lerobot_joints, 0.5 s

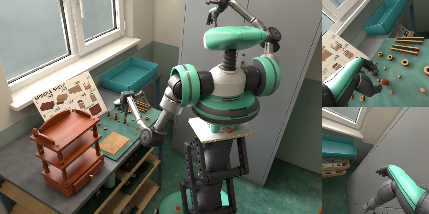R joints 113 37 -74 79 -103 94 -140, 556 -169 570, 0 0 -100, 100 0 0, 96, tips 15 -12 123, 21 106 124, 4 106 125, -13 107 122, -28 104 102. L joints -9 25 19 109 24 -68 6, 422 427 91, 0 0 -100, -97 -25 0, 35, tips 15 -22 125, 24 -72 125, 6 -71 125, -10 -40 66, -21 -39 60. Torso joints 366. Base. Camera -981 619 1112, 79 -24 -57, -27 -96 3
{"right_j1.pos": 113.1, "right_j2.pos": 36.9, "right_j3.pos": -73.7, "right_j4.pos": 79.3, "right_j5.pos": -103.1, "right_j6.pos": 94.3, "right_j7.pos": -139.8, "right_grip.pos": 100, "right_thumb_x.pos": 15.0, "right_thumb_y.pos": -12.0, "right_thumb_z.pos": 123.1, "right_index_x.pos": 21.1, "right_index_y.pos": 105.6, "right_index_z.pos": 124.2, "right_middle_x.pos": 4.0, "right_middle_y.pos": 106.3, "right_middle_z.pos": 125.3, "right_ring_x.pos": -12.5, "right_ring_y.pos": 106.7, "right_ring_z.pos": 121.6, "right_little_x.pos": -28.1, "right_little_y.pos": 104.4, "right_little_z.pos": 102.2, "left_j1.pos": -8.9, "left_j2.pos": 25.0, "left_j3.pos": 19.0, "left_j4.pos": 108.8, "left_j5.pos": 23.7, "left_j6.pos": -67.7, "left_j7.pos": 6.4, "left_grip.pos": 36, "left_thumb_x.pos": 14.6, "left_thumb_y.pos": -21.8, "left_thumb_z.pos": 124.7, "left_index_x.pos": 24.2, "left_index_y.pos": -71.7, "left_index_z.pos": 125.0, "left_middle_x.pos": 6.0, "left_middle_y.pos": -71.4, "left_middle_z.pos": 125.1, "left_ring_x.pos": -10.0, "left_ring_y.pos": -39.8, "left_ring_z.pos": 66.0, "left_little_x.pos": -21.2, "left_little_y.pos": -38.8, "left_little_z.pos": 59.6, "t1.pos": 365.6, "forward.pos": 0.0, "left.pos": 0.0, "turn_left.pos": 0.0}

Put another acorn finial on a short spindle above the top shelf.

{"right_j1.pos": 113.1, "right_j2.pos": 36.9, "right_j3.pos": -73.7, "right_j4.pos": 79.2, "right_j5.pos": -103.1, "right_j6.pos": 94.3, "right_j7.pos": -139.8, "right_grip.pos": 100, "right_thumb_x.pos": 14.9, "right_thumb_y.pos": -12.0, "right_thumb_z.pos": 123.1, "right_index_x.pos": 21.1, "right_index_y.pos": 105.6, "right_index_z.pos": 124.3, "right_middle_x.pos": 3.9, "right_middle_y.pos": 106.3, "right_middle_z.pos": 125.3, "right_ring_x.pos": -12.6, "right_ring_y.pos": 106.7, "right_ring_z.pos": 121.6, "right_little_x.pos": -28.2, "right_little_y.pos": 104.3, "right_little_z.pos": 102.2, "left_j1.pos": -9.0, "left_j2.pos": 24.4, "left_j3.pos": 18.1, "left_j4.pos": 106.9, "left_j5.pos": 22.8, "left_j6.pos": -65.6, "left_j7.pos": 6.0, "left_grip.pos": 36, "left_thumb_x.pos": 14.7, "left_thumb_y.pos": -22.7, "left_thumb_z.pos": 124.7, "left_index_x.pos": 24.2, "left_index_y.pos": -71.8, "left_index_z.pos": 125.0, "left_middle_x.pos": 6.0, "left_middle_y.pos": -71.4, "left_middle_z.pos": 125.1, "left_ring_x.pos": -10.1, "left_ring_y.pos": -39.9, "left_ring_z.pos": 65.8, "left_little_x.pos": -20.9, "left_little_y.pos": -38.7, "left_little_z.pos": 59.6, "t1.pos": 365.6, "forward.pos": 0.0, "left.pos": 0.1, "turn_left.pos": 0.0}
